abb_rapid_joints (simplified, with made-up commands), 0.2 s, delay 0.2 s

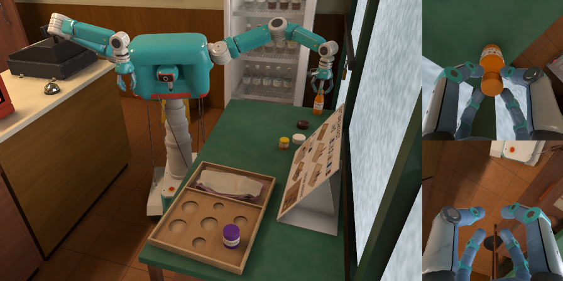R joints 129 66 -95 125 125 -78 20, 329 -165 221, 0 -1 -100, 54 84 -1, 32, tips 0 -22 123, 23 0 123, 0 23 123, -23 0 123. L joints 65 118 -88 68 -60 79 -151, 235 772 127, -1 -1 -100, -37 -93 1, 32, tips 0 22 124, 24 0 123, 0 -24 123, -24 0 123. Torso joints 349. Base. Camera 1736 235 841, -83 -1 -55, 0 100 -3
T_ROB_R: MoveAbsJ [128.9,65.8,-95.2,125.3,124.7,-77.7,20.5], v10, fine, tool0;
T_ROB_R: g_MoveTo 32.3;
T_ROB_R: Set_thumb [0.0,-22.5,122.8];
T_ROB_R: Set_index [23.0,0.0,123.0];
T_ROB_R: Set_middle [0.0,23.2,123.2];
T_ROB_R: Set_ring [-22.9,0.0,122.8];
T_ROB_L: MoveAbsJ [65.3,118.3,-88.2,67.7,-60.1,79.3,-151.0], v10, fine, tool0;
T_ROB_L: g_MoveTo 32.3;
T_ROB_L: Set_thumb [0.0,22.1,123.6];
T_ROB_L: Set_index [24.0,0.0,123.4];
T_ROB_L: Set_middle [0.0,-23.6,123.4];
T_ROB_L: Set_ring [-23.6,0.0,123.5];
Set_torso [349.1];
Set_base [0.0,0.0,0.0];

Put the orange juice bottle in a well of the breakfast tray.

T_ROB_R: g_MoveTo 32.4;
T_ROB_R: Set_index [23.5,0.0,123.6];
T_ROB_R: Set_middle [0.0,23.1,123.3];
T_ROB_R: Set_ring [-23.5,0.0,122.9];
T_ROB_L: MoveAbsJ [65.3,118.2,-88.2,67.6,-60.1,79.3,-151.0], v10, fine, tool0;
T_ROB_L: g_MoveTo 9.6;
T_ROB_L: Set_thumb [0.0,16.5,123.7];
T_ROB_L: Set_index [14.8,0.0,123.5];
T_ROB_L: Set_middle [0.0,-19.7,123.7];
T_ROB_L: Set_ring [-14.2,0.0,123.6];
Set_base [-0.2,0.0,0.0];
